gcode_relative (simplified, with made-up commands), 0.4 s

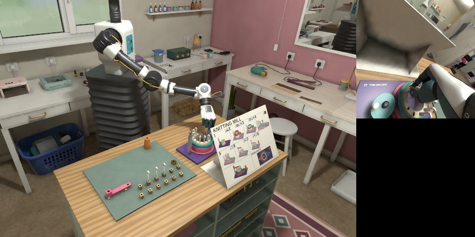R 631 -226 929, 4 -8 -100, 44 -89 9, 0, tips 16 36 124, 17 54 126, 7 45 63, -11 43 56, -22 42 51. Base. Camera 753 -1387 1672, -22 83 -51, 96 27 2

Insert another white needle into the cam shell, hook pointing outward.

G91 G1 X0.0 Y0.0 Z0.0 A0.0 B0.0 C0.0 S7.4
M100 (thumb) -0.6 -3.4 0.0
M100 (index) -0.9 5.5 -1.0
M100 (middle) 0.0 -0.4 8.2
M100 (ring) 0.4 -2.6 6.2
M100 (little) -0.1 -1.9 5.4
